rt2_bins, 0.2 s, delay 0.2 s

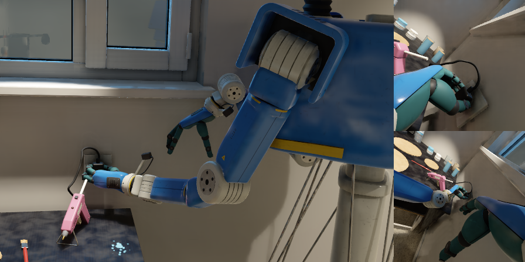R 369 -92 209, 1 -1 -100, 98 17 0, 96, tips 15 -12 123, 21 106 124, 4 106 125. L 647 -54 123, 68 -73 -3, -73 -68 3, 30, tips 15 -24 124, 24 -68 125, 5 -70 124. Camera -48 1266 630, 27 -93 -24, -95 -30 6

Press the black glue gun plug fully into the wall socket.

0 128 127 128 128 128 128 0 128 128 128 128 128 128 128 128 128 125 133 128 128 128 128 213 128 128 128 128 128 128 128 128 128
